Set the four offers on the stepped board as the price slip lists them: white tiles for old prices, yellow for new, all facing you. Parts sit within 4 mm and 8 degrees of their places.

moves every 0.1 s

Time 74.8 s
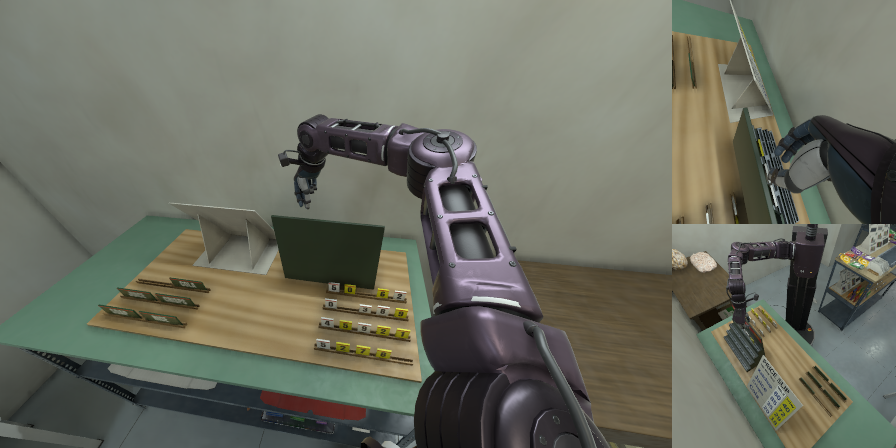C539 R477586376509595471449529581016t513525604i520554605m505553605r492534556l482532550e537536328

R514512460498462501500
R514518459498462500500
R515524460498462499500
R516528462498462498500t500499500i500501500m500501500e521513496
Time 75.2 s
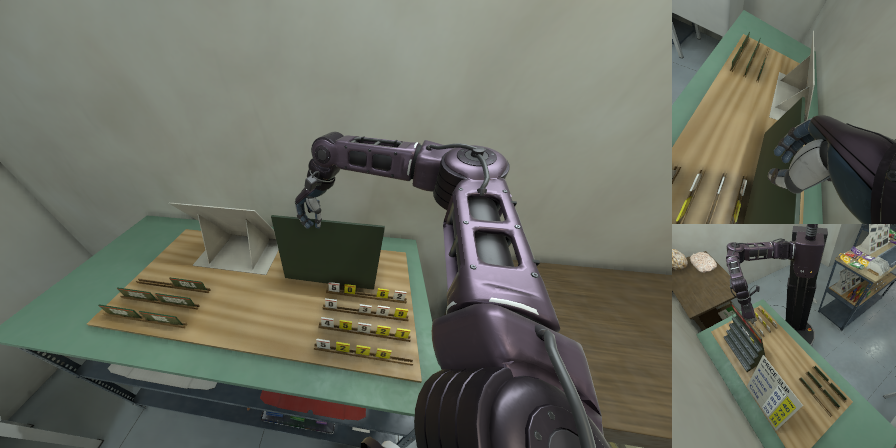C539 R483593362522595478416530545016t513525604i520554605m505553605r492534556l482532550e549542327

R517532465498462497500
R517536467498461497500m500501500
R517538472499461496500
R518539476501462496500
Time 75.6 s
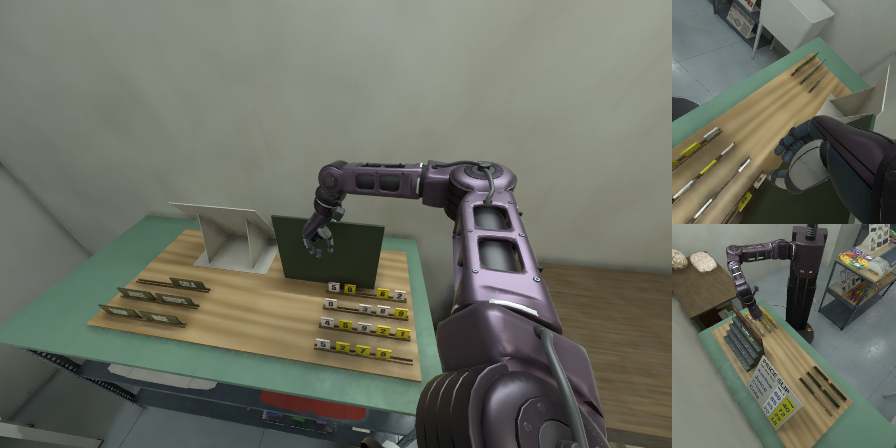C539 R490605352534594490406534503017t513524604i520555605m505554605r492534556l482532550e554547326

R518538482502463496500
R518538487503463495500e500512501
R517537493504462495500e496508502
R516537497505462495500
